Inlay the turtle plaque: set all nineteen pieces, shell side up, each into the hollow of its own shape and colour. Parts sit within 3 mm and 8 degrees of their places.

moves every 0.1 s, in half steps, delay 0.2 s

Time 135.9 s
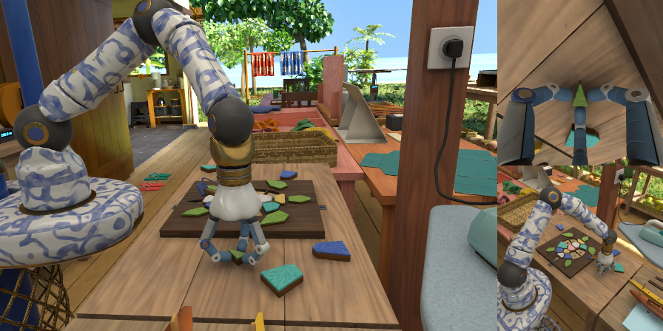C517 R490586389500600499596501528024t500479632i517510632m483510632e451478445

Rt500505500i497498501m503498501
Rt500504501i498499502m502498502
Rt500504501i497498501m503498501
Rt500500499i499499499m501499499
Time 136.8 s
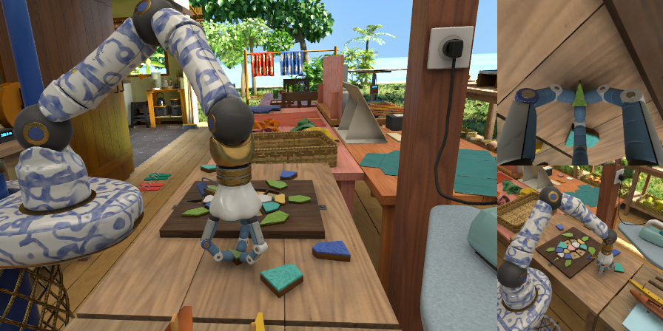C517 R490586389500600499596501528015t500483632i513508632m487507631e451478445

hold
R500498500
R500490500e499500506
R501478502e493492508
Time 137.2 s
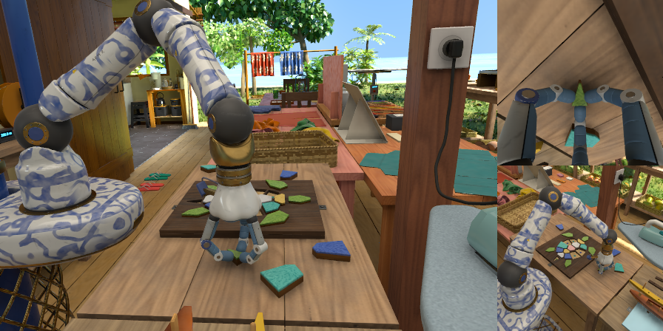C517 R490586389500600499596501528015t500484632i513508632m488507632e451478445

R498462507500498500500e484482509
R492452516502494499500e472470516
R480450547500486497500
R469456576499478496500
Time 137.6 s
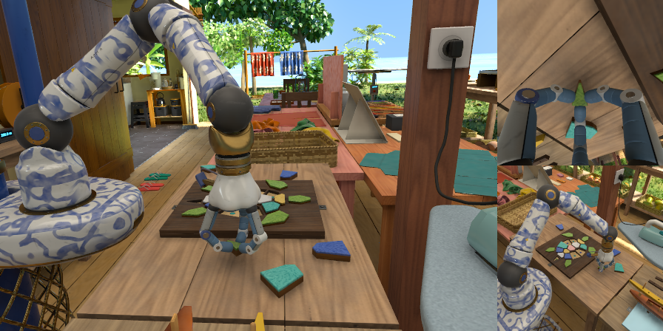C517 R490581390500600499596500529015t500484632i513508632m488507632e449477446

R456470605499470496500i494496496m505497497
R448486624499464496500e404440549
R446496635498462494500e398446544
R445500636498462494500e396452531
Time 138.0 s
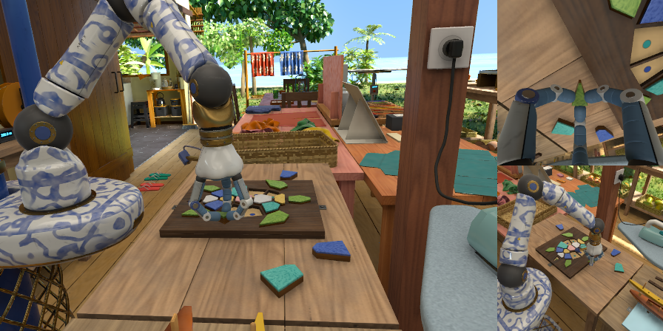C517 R482573408504600499589497546015t500484632i513508632m488507632e435465454

R444502635496462495500e400462517
R446506631496462495500e412470509
R454512615498466497500e435482506
R462516593498472497500e456492508
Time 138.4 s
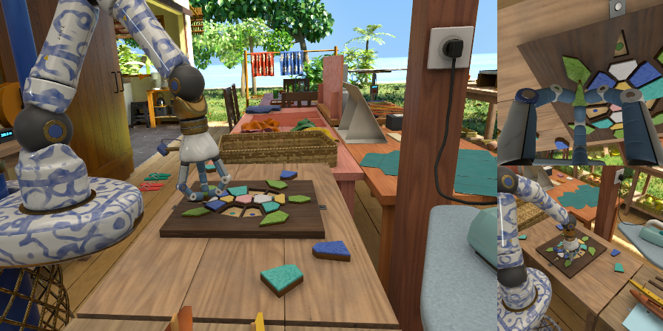C517 R471573433509600498575495566015t500484632i513508632m488507632e412454460

R477516560499482498500e480498510
R488514531502492499500e498500507
R496512511
R500508503
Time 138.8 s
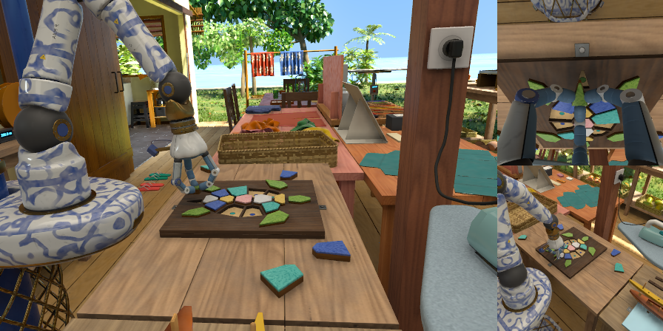C517 R463576453512599498559495580015t500484632i513508632m488507632e402452462

R500504500
hold
Ri494495496
hold
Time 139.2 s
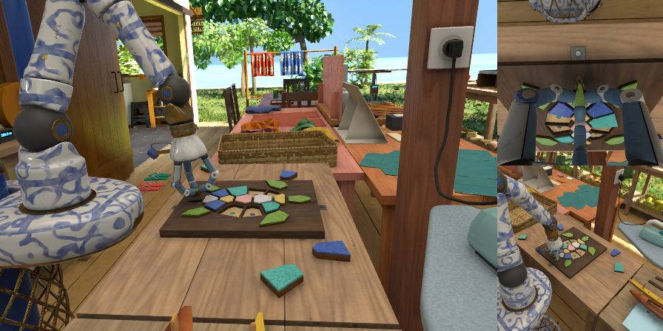C517 R462578454512599498559494580015t500484632i513508632m488507632e403453463

hold
R500510500501496502500
R502518499502492506500
R500520497
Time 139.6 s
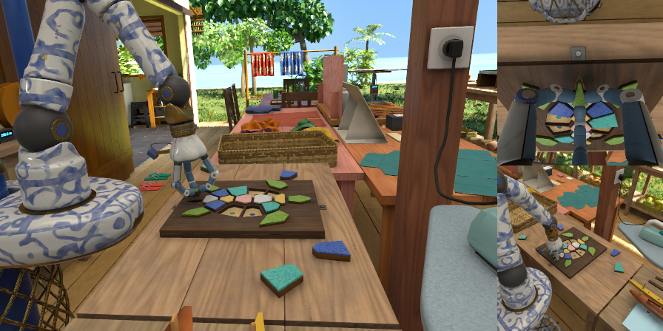C517 R462578454512599499559494581015t500483632i513508632m488507632e403452463

R500516500
R500510500
hold
hold
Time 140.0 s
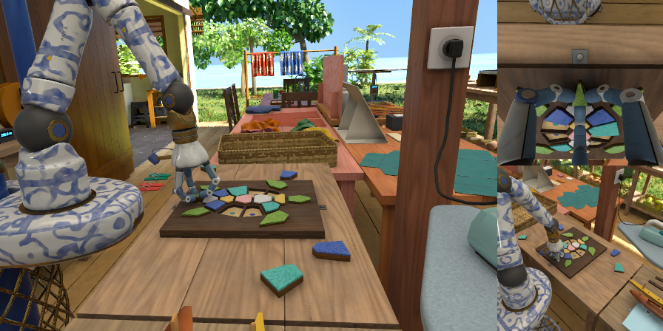C517 R462582453510600500556495582015t500483632i513508632m488507632e408454464

R499500498
hold
Ri494495495m505498498
hold
hold
